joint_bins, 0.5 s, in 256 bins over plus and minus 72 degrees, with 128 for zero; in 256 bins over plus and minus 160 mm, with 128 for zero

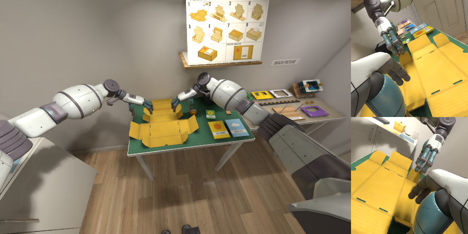R joints 69 36 -53 74 99 -74 -63, 750 -148 85, -9 14 -99, 7 99 13, 90, tips 22 3 153, 30 114 155, 6 113 154. L joints 85 39 -81 72 119 -61 -69, 754 132 84, -8 -14 -99, -5 99 -14, 92, tips 21 -4 153, 30 -117 155, 6 -117 154. Torso joints 516. Base. Head -9 49. Camera 167 -11 686, 65 -10 -75, -15 -99 0

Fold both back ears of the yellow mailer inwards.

132 122 127 113 135 115 124 111 128 140 128 128 114 128 128 114 128 128 121 128 113 137 113 124 115 128 116 128 128 142 128 128 142 128 128 128 128 128 128 128
